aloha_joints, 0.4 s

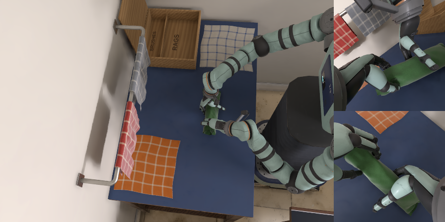R joints 57 14 -40 76 85 -113 94, 488 14 45, -57 21 -79, 82 5 -57, 81, tips 13 -10 104, 18 89 104, 4 89 105. L joints 20 17 -25 116 25 -79 60, 499 85 66, 25 -26 -93, -96 5 -28, 44, tips 11 -11 105, 18 -67 105, 4 -68 105. Torso joints 236. Base. Camera 519 560 1364, 13 -37 -92, -99 -12 -9
[0.352, 0.291, -0.428, 2.027, 0.445, -1.378, 1.055, 0.55, 0.011, -0.011, 0.105, 0.018, -0.067, 0.105, 0.004, -0.068, 0.105, 1.002, 0.248, -0.693, 1.321, 1.491, -1.972, 1.633, 1.00, 0.013, -0.010, 0.104, 0.018, 0.089, 0.104, 0.004, 0.089, 0.105, 0.236, 0.000, 0.000, 0.000]

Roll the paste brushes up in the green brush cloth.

[0.352, 0.289, -0.428, 2.028, 0.442, -1.380, 1.057, 0.28, 0.013, -0.026, 0.102, 0.018, -0.058, 0.104, 0.004, -0.062, 0.104, 0.999, 0.248, -0.695, 1.326, 1.495, -1.976, 1.637, 1.00, 0.013, -0.009, 0.104, 0.018, 0.088, 0.105, 0.004, 0.088, 0.105, 0.237, 0.000, 0.000, 0.000]
